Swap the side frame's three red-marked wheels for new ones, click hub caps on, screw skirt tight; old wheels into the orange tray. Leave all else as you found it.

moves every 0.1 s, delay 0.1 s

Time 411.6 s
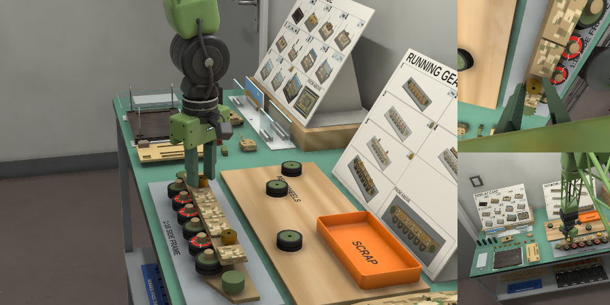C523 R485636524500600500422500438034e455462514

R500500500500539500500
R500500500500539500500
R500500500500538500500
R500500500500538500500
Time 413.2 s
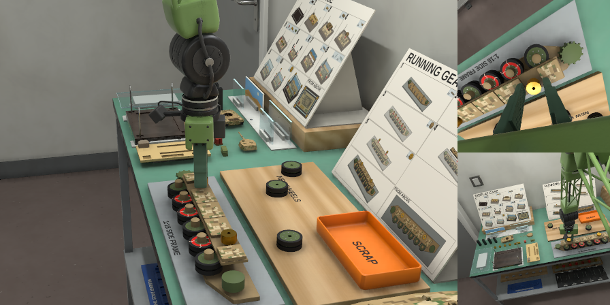C523 R485636524500600500516500599034e455462514

R500500500500539500500
R500500500500538500500
R500500500500538500500
R500500500500539500500
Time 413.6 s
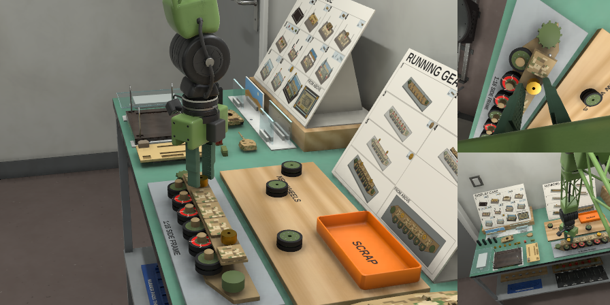C523 R485636524500600500569500573034e455462514

R500500500500539500500
R500500499500539500500
R500500499500539500500
R500500500500539500500
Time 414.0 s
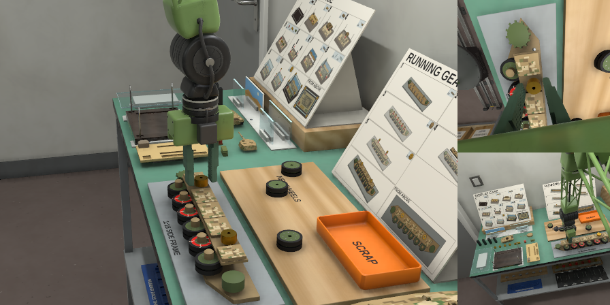C523 R485636524500600500598500521034e455462514

R500500501500538499500
R500500500500538499500
R500500500500539500500
R500500500500539500500
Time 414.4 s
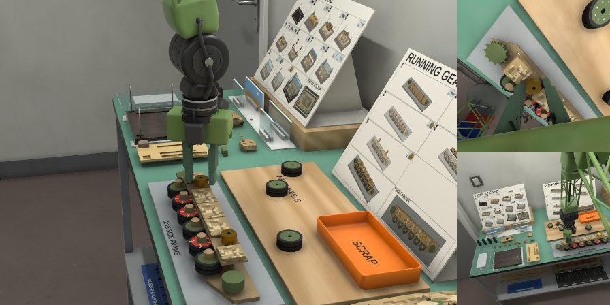C523 R485636524500600500592500462034e455462514

R500500500500539500500
R500500500500539500500
R500500500500536500500
R500500500500522500500
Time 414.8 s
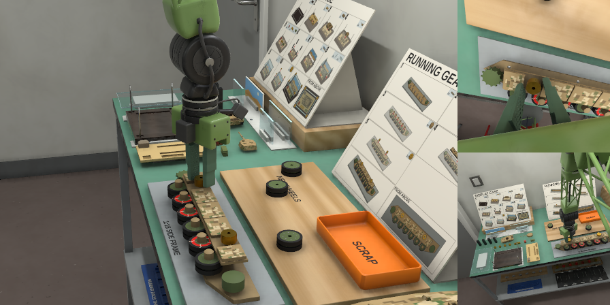C523 R485636524500600500556500417034e455462514

hold
hold
hold
R500500500500492500466
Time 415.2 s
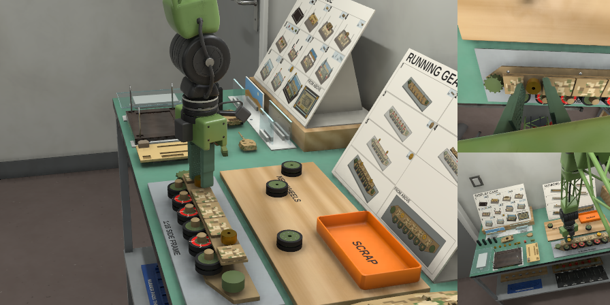C523 R485636524500600500551500414034e455462514

R500500500500482500500
R500500500500472500500
R500500500500465500500
R500500500500462500500
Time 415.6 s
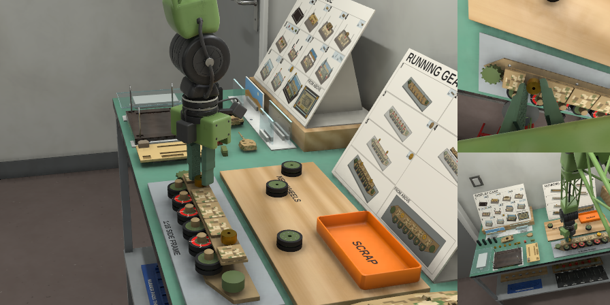C523 R485636524500600500580500440024e455462514

R500500500500461500500
R500500500500461500500
R500500500500461500500
R500500500500461500500
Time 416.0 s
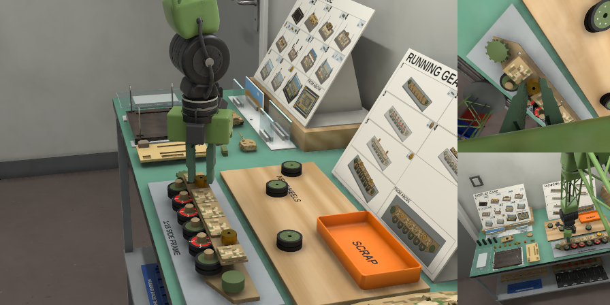C523 R485636524500600500600500496024e455462514

R500500500500461500500
R500500500500461500500
R500500500500461500500
R500500500500461500500
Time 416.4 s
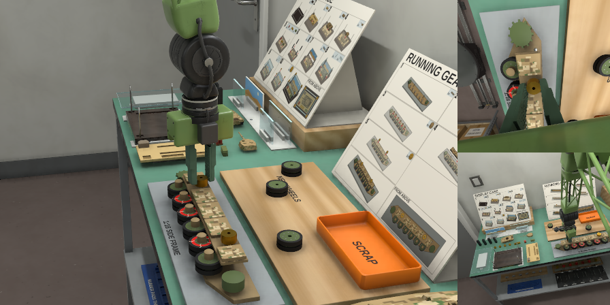C523 R485636524500600500584500554024e455462514

R500500500500461500500
R500500500500461500500
R500500500500461500500
R500500500500461500500
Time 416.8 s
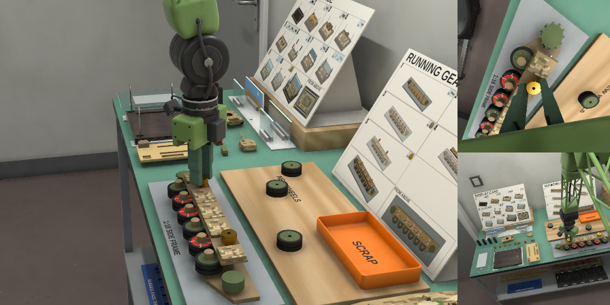C523 R485636524500600500539500592024e455462514

R500500500500461500500
R500500500500461500500
R500500500500461500500
R500500500500461500500
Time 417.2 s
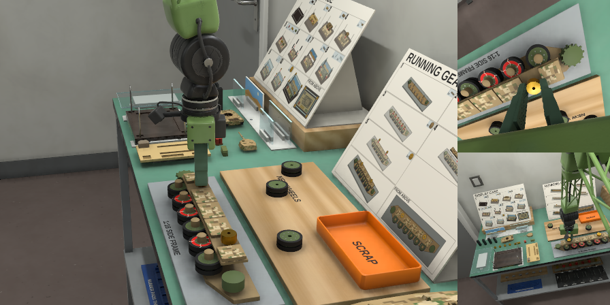C523 R485636524500600500480500598024e455462514

R500500500500461500500
R500500500500461500500
R500500500500461500500
R500500500500461500500
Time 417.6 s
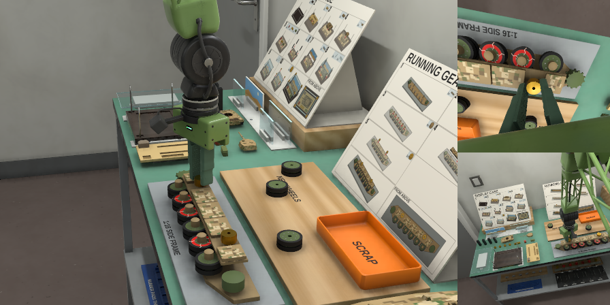C523 R485636524500600500428500569024e455462514

R500500500500461500500
R500500500500461500500
R500500500500461500500
R500500500500461500500
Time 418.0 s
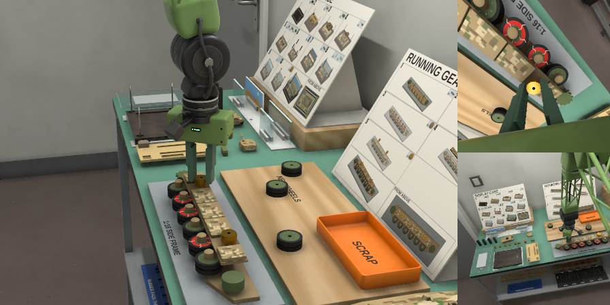C523 R485636524500600500401500516024e455462514

R500500500500461500500
R500500500500461500500
R500500500500461500500
R500500500500461500500
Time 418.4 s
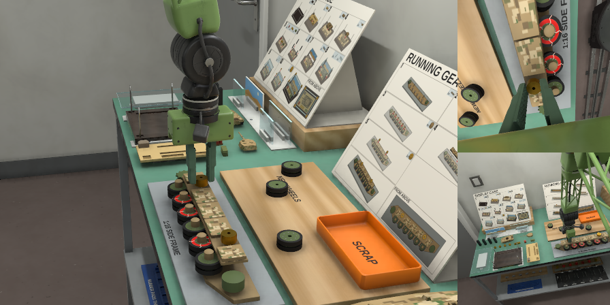C523 R485636524500600500410500457024e455462514

R500500500500461500500
R500500500500461500500
R500500500500461500500
R500500500500461500500
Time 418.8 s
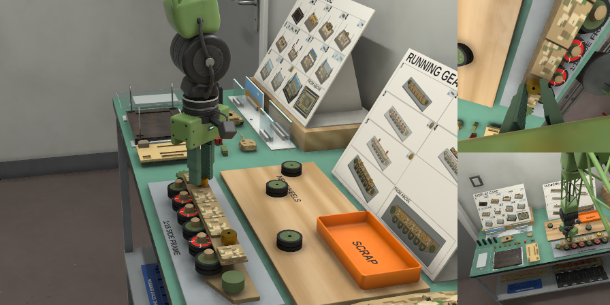C523 R485636524500600500450500413024e455462514

R500500500500461500500
R500500500500461500500
R500500500500464500500
R500500500500478500500
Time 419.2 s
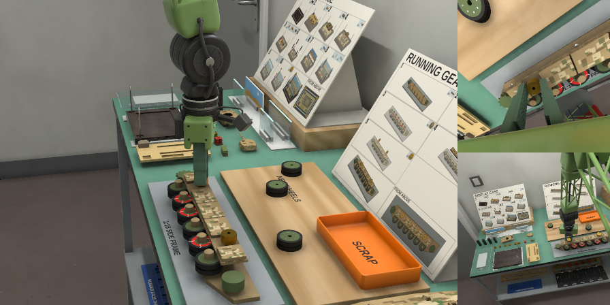C523 R485636524500600500506500400024e455462514

hold
R500500500500499500500
hold
R500500500500501500510
R500500500500508500500
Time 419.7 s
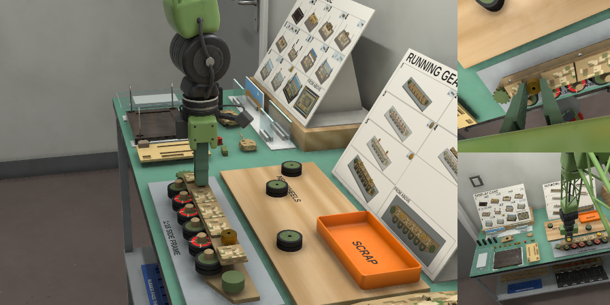C523 R485636524500600500512500401024e455462514

R500500500500517500500
R500500500500528500500
R500500500500536500500
R500500500500538500500
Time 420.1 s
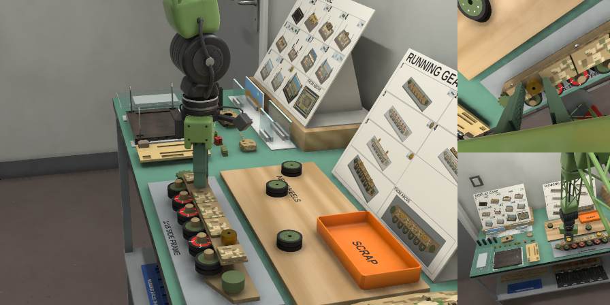C523 R485636524500600500480500402034e455462514

R500500500500538500500
R500500500500539500500
R500500500500539500500
R500500500500539500500
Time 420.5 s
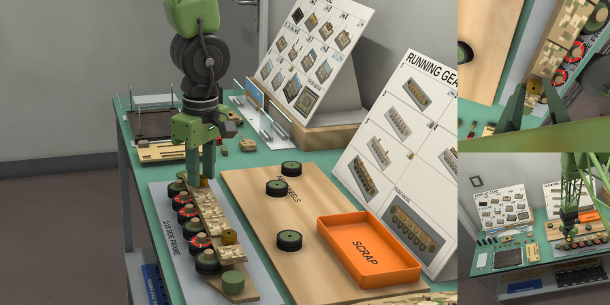C523 R485636524500600500428500431034e455462514

R500500500500539500500
R500500500500539500500
R500500500500539500500
R500500500500538500500
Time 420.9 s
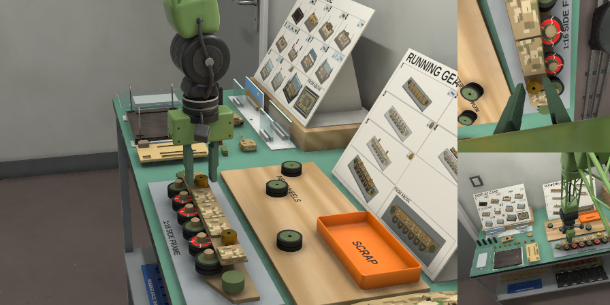C523 R485636524500600500401500484034e455462514

R500500500500538500500
R500500500500539500500
R500500500500539500500
R500500500500539500500
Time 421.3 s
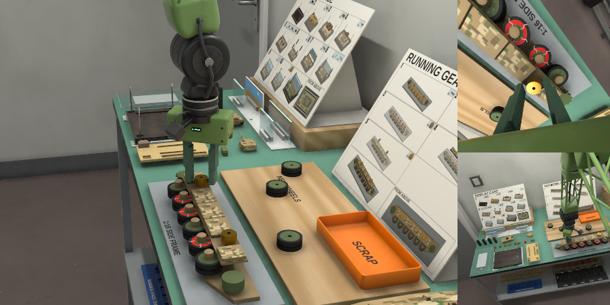C523 R485636524500600500409500542034e455462514

R500500500500539500500
R500500500500539500500
R500500500500538500500
R500500500500538500500
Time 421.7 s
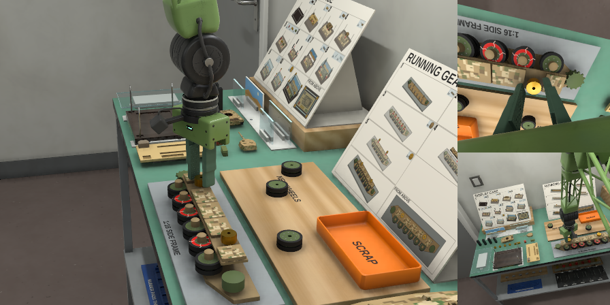C523 R485636524500600500449500586034e455462514

R500500500500539500500
R500500500500539500500
R500500500500539500500
R500500500500539500500
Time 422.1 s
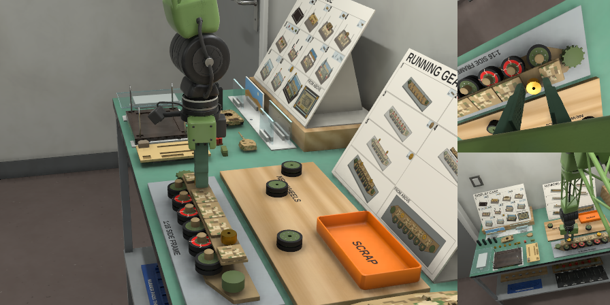C523 R485636524500600500506500600034e455462514

R500500500500539500500
R500500500500539500500
R500500500500538500500
R500500500500538500500
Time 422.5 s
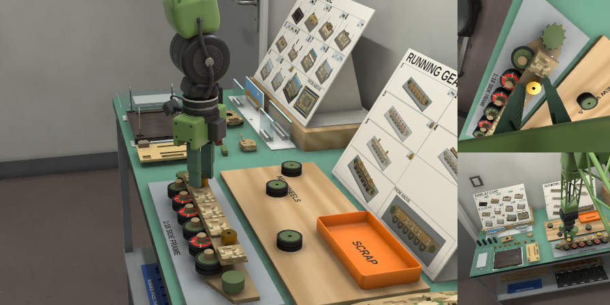C523 R485636524500600500562500578034e455462514

R500500500500539500500
R500500500500539500500
R500500500500539500500
R500500500500539500500
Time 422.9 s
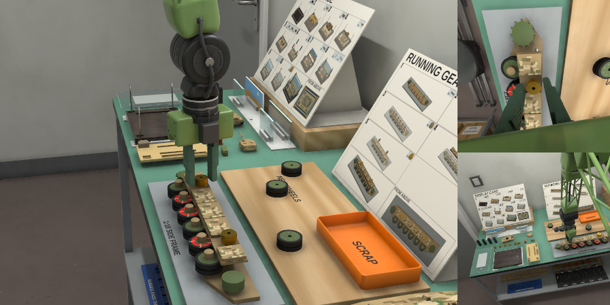C523 R485636524500600500595500530034e455462514

R500500500500539500500
R500500500500538500500
R500500500500538500500
R500500500500539500500
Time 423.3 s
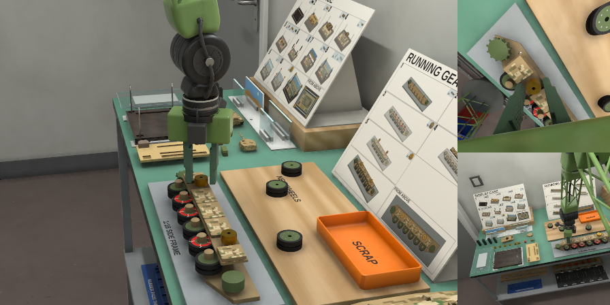C523 R485636524500600500598500478034e455462514

R500500500500539500500
R500500500500539500500
R500500500500536500500
R500500500500522500500
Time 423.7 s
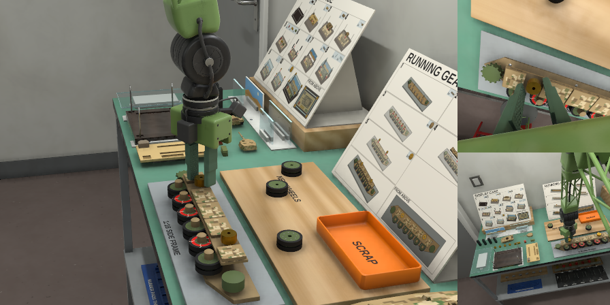C523 R485636524500600500563500422034e455462514

hold
hold
R500500500500492500466
R500500500500482500500
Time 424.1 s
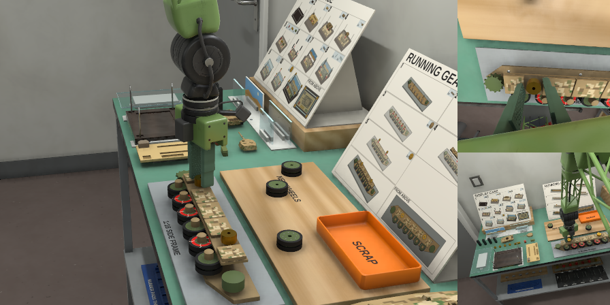C523 R485636524500600500554500416034e455462514

R500500500500472500500
R500500500500465500500
R500500500500462500500
R500500500500461500500
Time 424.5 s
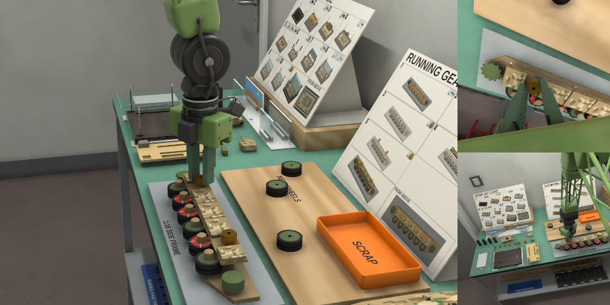C523 R485636524500600500585500448024e455462514

R500500500500461500500
R500500500500461500500
R500500500500461500500
R500500500500461500500
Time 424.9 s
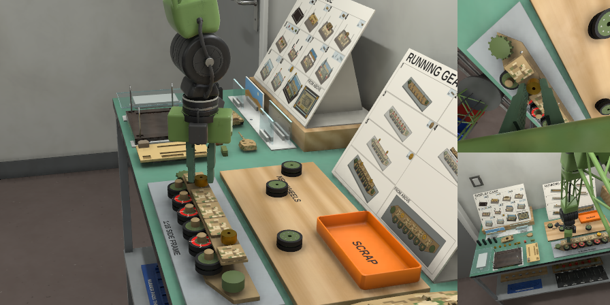C523 R485636524500600500600500506024e455462514

R500500500500462500500
R500500500500462500500
R500500500500461500500
R500500500500461500500
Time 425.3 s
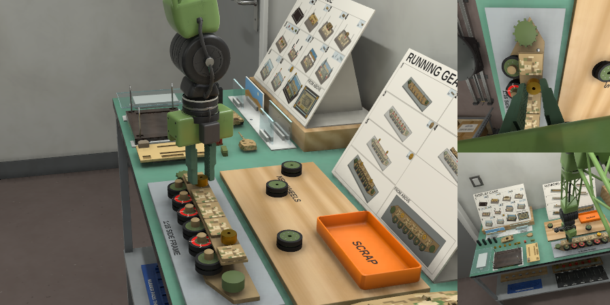C523 R485636524500600500579500561024e455462514

R500500500500461500500
R500500500500461500500
R500500500500461500500
R500500500500461500500
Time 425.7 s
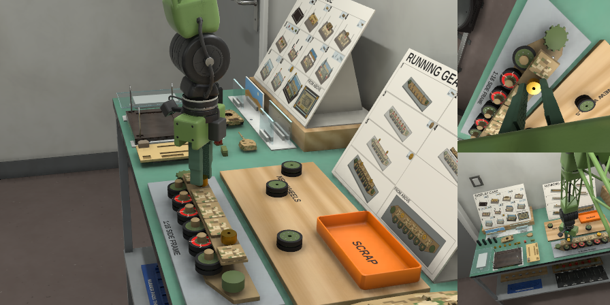C523 R485636524500600500531500595024e455462514

R500500500500462500500
R500500500500462500500
R500500500500461500500
R500500500500461500500
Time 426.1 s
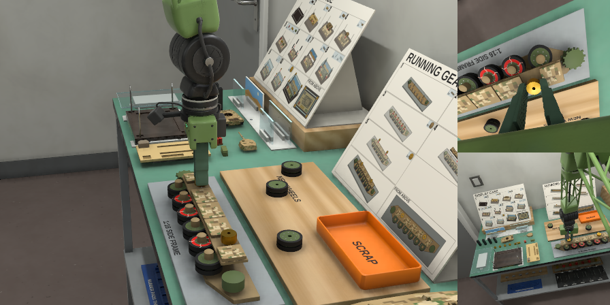C523 R485636524500600500472500596024e455461514

R500500500500461500500
R500500500500461500500
R500500500500461500500
R500500500500462500500
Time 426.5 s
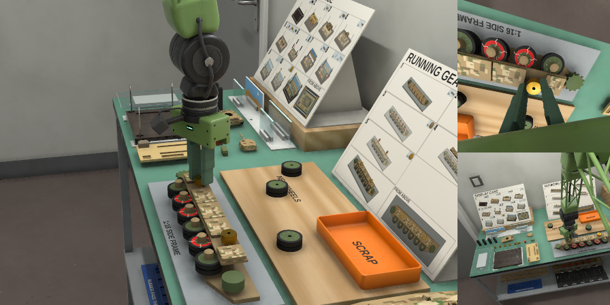C523 R485636524500600500423500563024e455461514

R500500500500462500500
R500500500500461500500
R500500500500461500500
R500499500500461500500
